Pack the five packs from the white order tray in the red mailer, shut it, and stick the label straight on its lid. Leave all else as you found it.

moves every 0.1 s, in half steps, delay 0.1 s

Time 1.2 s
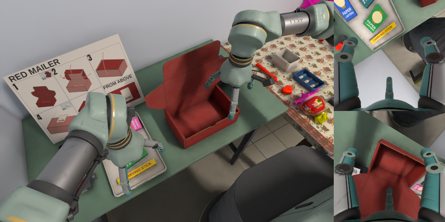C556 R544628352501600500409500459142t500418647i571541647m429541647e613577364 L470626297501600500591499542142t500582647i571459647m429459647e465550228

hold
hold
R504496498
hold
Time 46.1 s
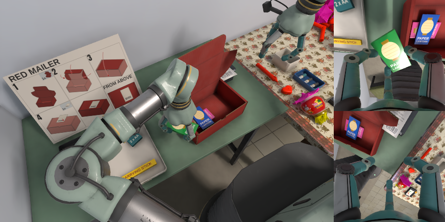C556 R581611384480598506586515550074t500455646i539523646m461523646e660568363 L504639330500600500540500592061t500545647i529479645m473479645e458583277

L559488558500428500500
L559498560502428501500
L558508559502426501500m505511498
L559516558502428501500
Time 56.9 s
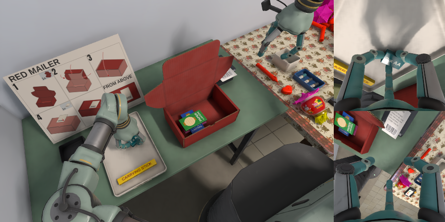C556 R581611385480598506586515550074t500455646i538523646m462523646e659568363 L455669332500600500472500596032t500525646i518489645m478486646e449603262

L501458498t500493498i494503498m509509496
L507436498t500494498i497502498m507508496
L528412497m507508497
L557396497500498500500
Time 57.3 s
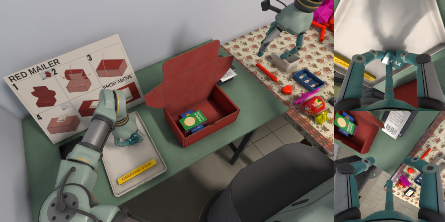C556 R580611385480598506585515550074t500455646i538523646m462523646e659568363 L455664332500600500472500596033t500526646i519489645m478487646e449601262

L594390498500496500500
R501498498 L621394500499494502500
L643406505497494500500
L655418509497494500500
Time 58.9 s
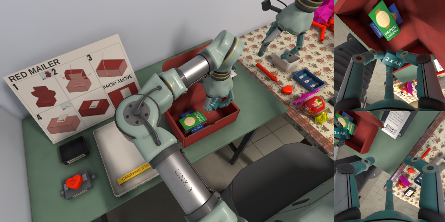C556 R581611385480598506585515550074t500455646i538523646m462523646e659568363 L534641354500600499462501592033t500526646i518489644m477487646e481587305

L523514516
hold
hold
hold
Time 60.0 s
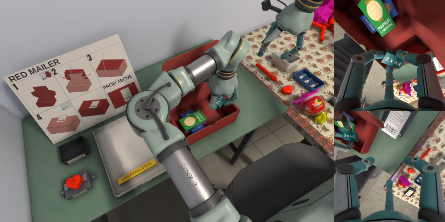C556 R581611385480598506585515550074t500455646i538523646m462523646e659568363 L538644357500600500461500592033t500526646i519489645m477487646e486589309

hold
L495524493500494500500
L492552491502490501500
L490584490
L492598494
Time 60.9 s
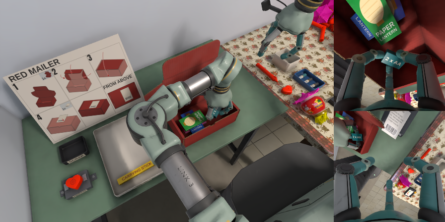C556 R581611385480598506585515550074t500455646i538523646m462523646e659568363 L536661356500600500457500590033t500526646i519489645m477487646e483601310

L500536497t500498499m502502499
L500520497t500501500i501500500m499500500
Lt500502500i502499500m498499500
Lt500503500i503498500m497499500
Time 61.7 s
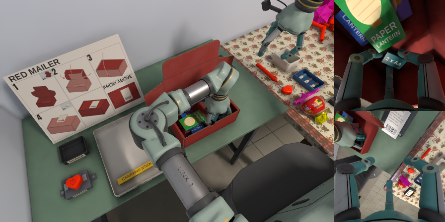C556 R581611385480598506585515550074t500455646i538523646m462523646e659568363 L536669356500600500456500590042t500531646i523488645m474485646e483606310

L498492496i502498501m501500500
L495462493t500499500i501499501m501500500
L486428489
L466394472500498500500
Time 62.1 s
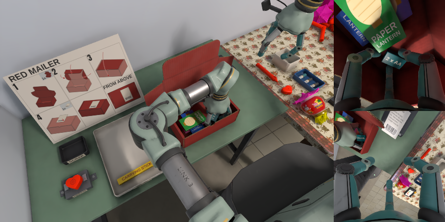C556 R581611385480598506585515550074t500455646i538523646m462523646e659568363 L536669356500600500456500590046t500532646i526485646m474485646e483605310

L438378453
L408388429500496500500e420434420
L387406411e407452402
L371432399500496500500e398468382
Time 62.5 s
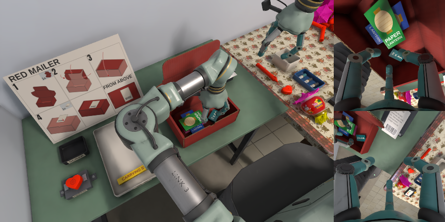C556 R581611385480598506585515550074t500455646i538523646m462523646e659568363 L529652351500600500456500590045t500530646i526485647m474485646e477594303

L365452394
L360468390498496499500
L360480390
L359490389497496500500
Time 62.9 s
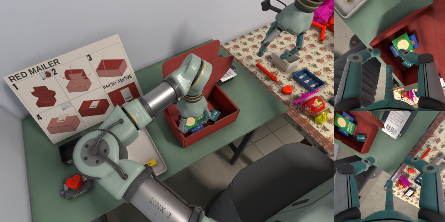C556 R581611385480598506585515550074t500455646i538523646m462523646e659568363 L509643336500600501454499589045t500530646i526485647m474485646e461590284

L359498389499496502500
L359510389499496502500
L362520391
L373532400500496500500m499500500
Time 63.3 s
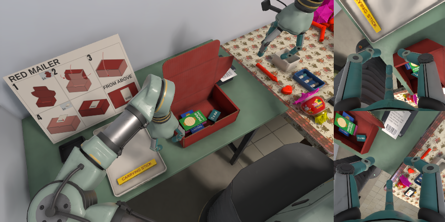C556 R581611385480598506585515550074t500455646i538523646m462523646e659568363 L487643319500600500452500588045t500530646i526485647m474485646e450591259

L388544410
L413556430
L436562449499498502500
L461558469
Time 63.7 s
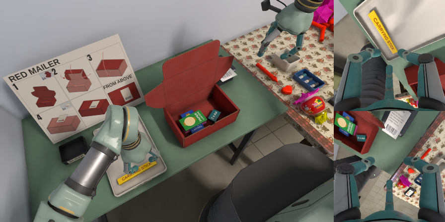C556 R580611385480598506585515550074t500455646i538523646m462523646e659568363 L470648306500600501451500587045t500530646i526485647m474485646e445596238

L481548482
L492530491
hold
hold
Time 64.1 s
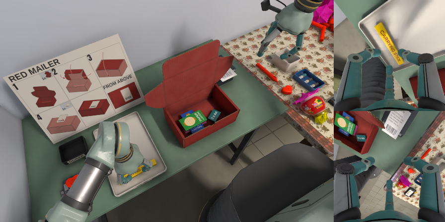C556 R580611385480598506586515550074t500455646i538523646m462523646e659568363 L463657301500600500450500587045t500530646i526485647m473485646e445600232

hold
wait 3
L504498501
hold
hold
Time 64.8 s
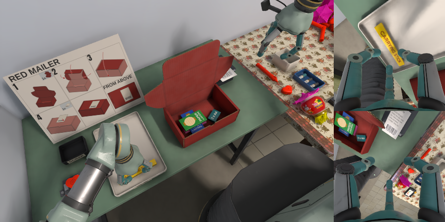C556 R580611385480598506585515550074t500455646i538523646m462523646e659568363 L463658301500600500450500587045t500530646i526485647m473485646e445601232

hold
L503496500
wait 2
L502522501
L500546503
L499562502
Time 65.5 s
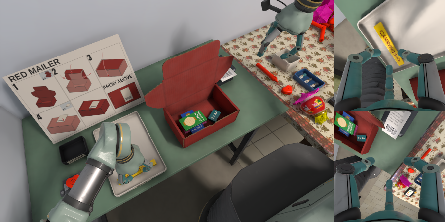C556 R580611385480598506586515550074t500455646i538523646m462523646e659568363 L464658301500600500450500587045t500530646i526485647m473485646e445601233

L500560500t500497500i496502500m503502500
L500544500t500489500i490506500m510506500
L501526498t500489500i490506500
Lt500489500i490506500m510506500
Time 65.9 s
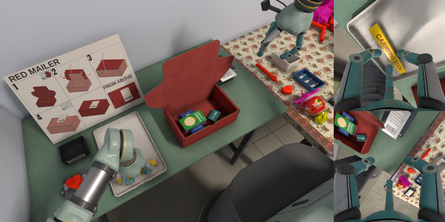C556 R580611385480598506586515550074t500455646i538523646m462523646e659568363 L463668301500600500450500587038t500527646i523487647m476486646e445604233

Lt500499499i498502498m501501499
Lt500495496i495505495m505505496
Lt500491494i491508492m509508493
L501500498t500490495i491508494
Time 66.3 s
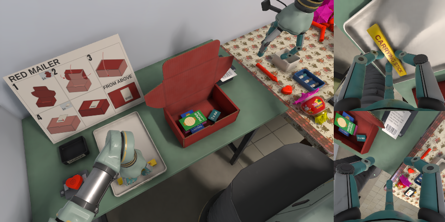C556 R581611385480598506585515550074t500455646i538523646m462523646e659568363 L463669301500600500450500587028t500523647i517488647m482488647e445605233

Lt500488496i494508497m506507497
Lt500489496i494506497m505506497
Li495506498
L501494498
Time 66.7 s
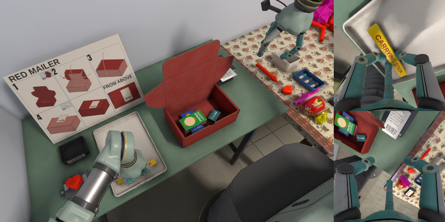C556 R580611385480598506586515550074t500455646i538523646m462523646e659568363 L463669301500600500450500587020t500523646i511490643m488490643e445605233

L501486498
L503468500
L503446500i496508497m504507498
L515426510i495507496m505506497
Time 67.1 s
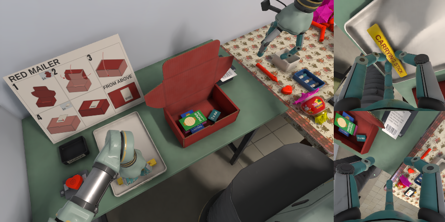C556 R580611385480598506586515550074t500455646i538523646m462523646e659568363 L463668301500600500450500587020t500523646i511490644m488490643e445605233

L539412531500502500500
L566406556
L588406579e515442612
L604410591
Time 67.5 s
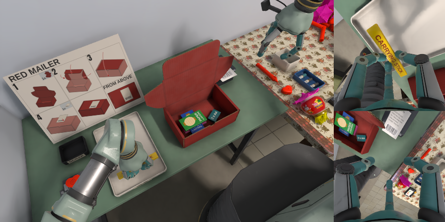C556 R580611385480598506586514550074t500455646i538523646m462523646e659568363 L467657305500600500451500587020t500523646i511490643m488490644e445600238

L615418600500502500500
L621432602
L625444606
L627460607500502500500
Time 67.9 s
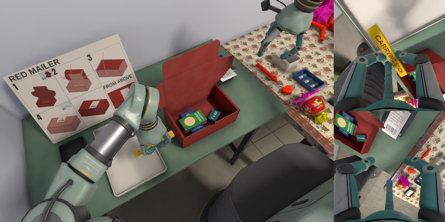C556 R580611385480598506586515550074t500455646i538523646m462523646e659568363 L483644320500600500451500587020t500523646i511490643m488490643e449591258

L629476611
L624492608
L615506600501502498500
L600514586
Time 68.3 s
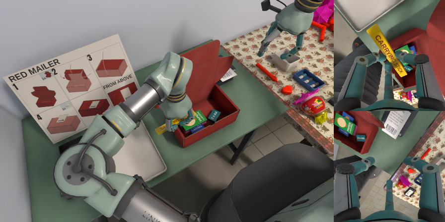C556 R581611385480598506586515550074t500455646i538523646m462523646e659568363 L502639337500600499452500588020t500523646i511490643m488490643e460587281

L584520571
L565520553
L548516539
L531510525
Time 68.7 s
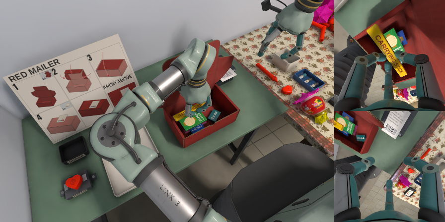C556 R581611385480598506585515550074t500455646i538523646m462523646e659568363 L515642348500600499453501588020t500523646i511490643m488490643e471588296

hold
hold
hold
L500498497
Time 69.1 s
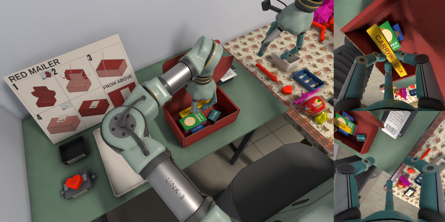C556 R581611385480598506585515550074t500455646i538523646m462523646e659568362 L520644353500600500453500588020t500523646i511490643m488490643e474589300

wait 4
L497498495500502500500
hold
hold
hold
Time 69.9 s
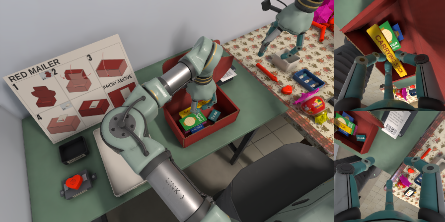C556 R581611385480598506585515550074t500455646i538523646m462523646e659568363 L520644353500600500453500588020t500523646i511490643m488490643e474589299

hold
L501526498
L500554500
L501580498
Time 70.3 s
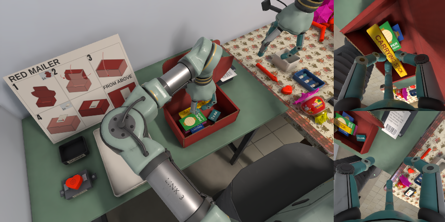C556 R581611385480598506585515550074t500455646i538523646m462523646e659568363 L520645352500600500454500589020t500523646i511490643m488490643e474589299

L500586500
L500574497
L500560497t500492497i497506498m503505498
L500538497t500497499i499502499m501502499
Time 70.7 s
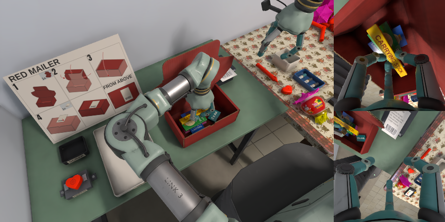C556 R581611385480598506585515550074t500455646i538523646m462523646e659568363 L520658353500600500453500588020t500523646i511490643m488490643e473598301

L500522497t500501500i501500500m499500500
Lt500502500i502499500m498499500
Lt500503499i503498500m497498500
Lt500503499i504498500m496498500
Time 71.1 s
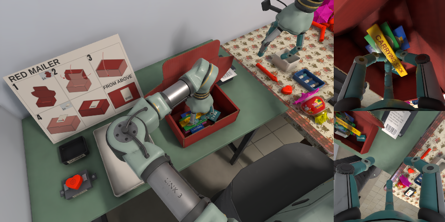C556 R581611385480598506585515550074t500455646i538523646m462523646e659568363 L520662353500600500454500589023t500526646i512489643m487489644e473601301

Lt500502500
Li506498501m495498501
Li507499502m494499502
R497498497 L500492497t500504500i510497502m490497502
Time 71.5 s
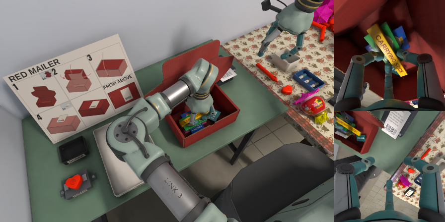C556 R581611385480598506585515550074t500455646i538523646m462523646e659568363 L520662353500600500453500589031t500528646i516487644m483487644e472601301

R484502497 L497468495503494500500t500512500i516493502m484493502
R466506498 L492434488504488498500t500516500i518491501m483491501
R450510498 L481396482508480496500m487493501
R440512498 L472368475509474495500
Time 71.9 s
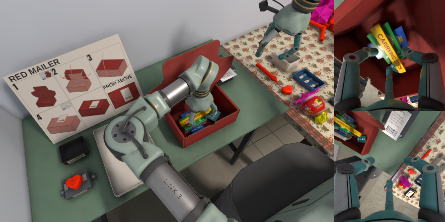C556 R578612385480598506585515550074t500455646i538523646m462523646e657568363 L520657352501600501451499587064t500541646i534480646m466480646e472599300

R430514498 L460350473511470493500
R426514499 L453344472512468492500i501500501
R426514499 L443346475512468492500
R432514499500502503500 L432352476512468492500
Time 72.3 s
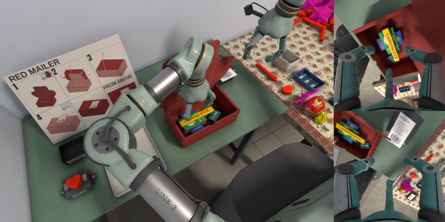C556 R569614385480598506586515550074t500455646i538523646m462523646e648568365 L515638349503600506439497580073t500545646i539477646m462478647e468588292

R436514497 L414364482511468493500
R442512499 L401382489511468493500
R450510498 L392422500511472493500
R456508500 L390466509509474495500
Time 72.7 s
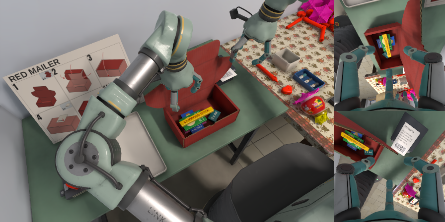C556 R559616386479598506586515549074t500455646i538523646m462523646e639569367 L503617347505599513427495568073t500545646i539478647m462478647e463578282

R463506498 L403506515508478496500
R470506499 L422528517505482497500
R478504498 L447534514504486498500
R486502499 L467530509
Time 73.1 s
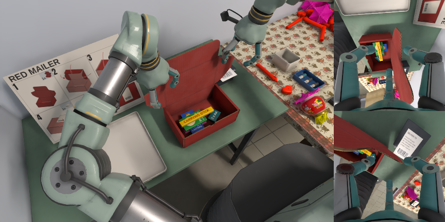C556 R552618386479598506586515549074t500455646i538523646m462523646e633570368 L486615349507598519418495557073t500545646i539478647m462478647e460578275

R491500498 L483518505503496500500
hold
hold
hold
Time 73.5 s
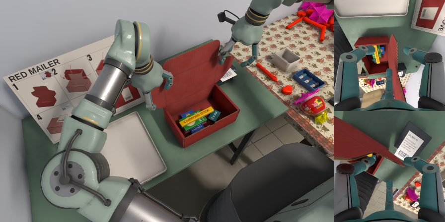C556 R550618386479598506586515549074t500455646i538523646m462523646e631570368 L483618350507598520416494555073t500545646i539478647m462478647e458581274

hold
hold
hold
L504498498
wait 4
R500522500 L505522504
R499542502 L506542505
R496554502 L508554509500498500500
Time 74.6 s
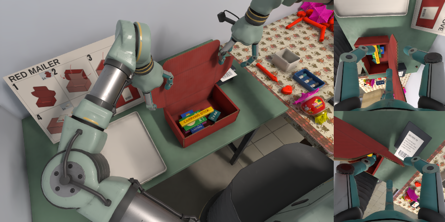C556 R550619386479598506586515549074t500455646i538523646m462523646e631570368 L483619350507598520417494555073t500545646i539478647m462478647e458582274

R494548501500504497500 L509544508500494500500
R491528495500524497500 L513528506500476500500
R490514490501546498500 L516512503500454500500e505518519
R492502481502564504500 L518504497504436501500
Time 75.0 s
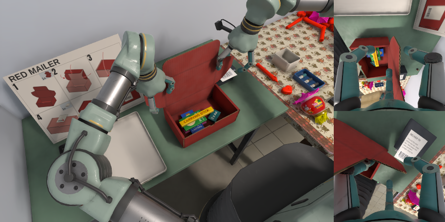C556 R549626386480598506587515547074t500455646i538523646m462523646e630574369 L484626352506598520415495552073t500545646i539478647m462478647e457586276

R496500476505572507500 L523500490508428499500
R498498470507572511500 L528498487513426500500
R498500468508572512500 L531498487514426501500
R494500467508572512500 L534498486514428501500
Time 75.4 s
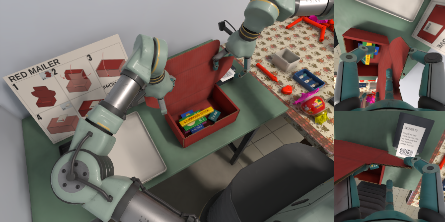C556 R548627384482597515598516515074t500455646i539522646m462523646e629573369 L487627351498597524402493520073t500545646i539478647m462477647e457588277

R489500466508572512500 L536498490514428501500m498501500
R485498465510570510500 L536498493516430503500t500500501m496501500
R482498465511568512500 L539500496516430503500
R478498467507566513500t500499501i496501501 L540498501516434500500m494501500
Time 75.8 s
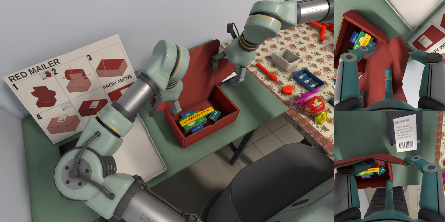C556 R546627379484595526595522479074t500456646i542522646m462523646e626571368 L492627350487595528402492482073t500546646i539478647m465477647e458589279

R475496467503562518500 L543496504516438493500t500498500
R472492467497554523500i494501500 L543490507518446484500m493501500
R468488466492544529500t500498500 L545486508519454477500
R468486466487530528500i494500499 L548484508517470473500m494499500
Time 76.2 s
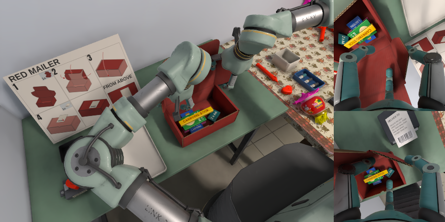C556 R543627375486593534581530450075t500456647i542523647m462523646e620570367 L497627351479593531413497451073t500546647i539478647m463479647e461589284

R466484465486516527500i494500500 L548482508514484473500m494498500
R467486468487504523500t500501500 L548484510510496475500t500498499m496497500
R466486472485496522500t500501500i495499500 L544486515509504476500m497497500
R466486475484488523500 L540486517510512475500t500497499m499497500
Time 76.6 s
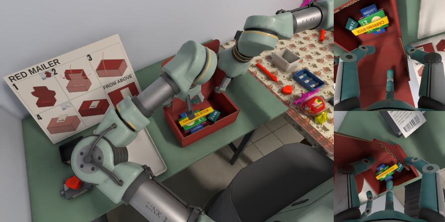C556 R537625370477592530569537438075t500454647i539524647m462523646e619573368 L504625352488592536421513440076t500546647i539478647m458479647e462592287

R468486482484482523500i496498499 L533486516510518475500
R482476488488482518500 L521476509509518479500i496502499m504501499
R498464496493486512500 L507464501506514487500t500493499i491505498m509504499
R516444500i497498499 L493444489t500499500i501499500m502501500
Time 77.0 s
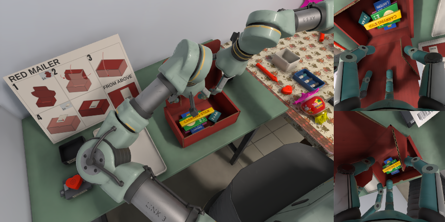C556 R532623366465591521570540440074t500455647i538524647m462523646e620578370 L510623355503591541419526447076t500546646i538478647m459477646e462598287

R526428500497496503500t500504500i499498500m503498501 L486434476501506498500
R517414498499490504500t500505500i501499500m504497500 L487458469501518506500
R500406497501484506500t500505500 L493494464502534514500
R480402499502476507500t500505500m504497500 L499530460502550520500
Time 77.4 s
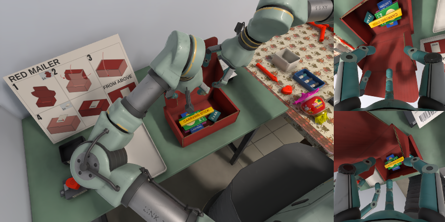C556 R534614367461591518571541442069t500458647i537523647m463521647e624574369 L509615353507590542417529452073t500545646i538478647m461478646e460594285

R466400501502472510500t500502500i500499500m501499500 L500548459504558524500
R455398505502470510500t500506499i491494499m508496499 L500554456503562525500
R448402510502468510500t500502500i497498500m503499500 L501556454503566525500
R437416524502468510500i496498500 L502556456501566527500
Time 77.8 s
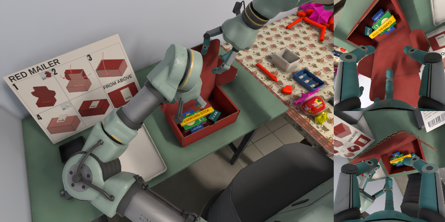C556 R531601367457589514575544451064t500462647i538522646m466519647e623568366 L508620348508591541406521473074t500545646i539477647m461478646e457596280

R427436536504468511500i498499500 L502556456501566527500
R420460548504468511500i498499500m499500500 L502556456503566528500
R420478554504470511500 L501558457504566527500
R426496556502472510500 L503558458503566525500
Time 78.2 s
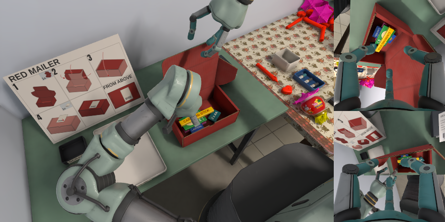C556 R519588371450586506581549467056t500464647i532519646m469518646e613565363 L508630340509591540401505511074t500545646i539477647m461478646e454600274

R432508556502474510500 L503556458503564525500
R444518550504478508500 L503550461501560524500
R453522542504480508500 L503546464502554522500
R465522534502484507500 L503538471501546518500
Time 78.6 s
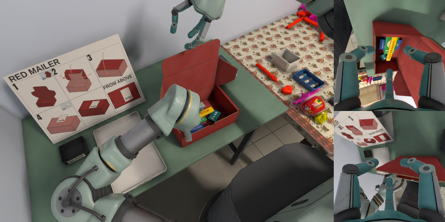C556 R507589379446584499582553479056t500464647i531518646m469518646e601568360 L508639334510592538411491544074t500545646i539477647m461478646e451603269

R472520529501488506500 L503532477502536514500
R480516522502490504500 L504522483501528511500
R485512516 L503516487501520508500
R492508509502496501500
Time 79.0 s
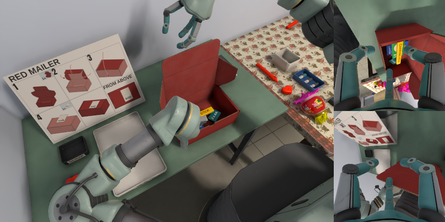C556 R502592384444582495582555486056t500464647i531518646m469518646e594571359 L508645330510593536424484562074t500545646i539477647m461478646e450605266

hold
hold
hold
hold
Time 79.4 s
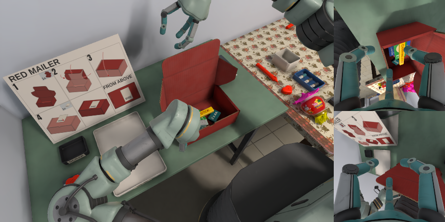C556 R500593386443582494582556488056t500464647i531518646m469518646e591572358 L508646329510593536427482566074t500545646i539477647m461478646e450605265

hold
hold
R505496497
hold
R507496498
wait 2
R505520507499500502500 L500518500500504500500
R506540512497502500500 L496536502502506501500
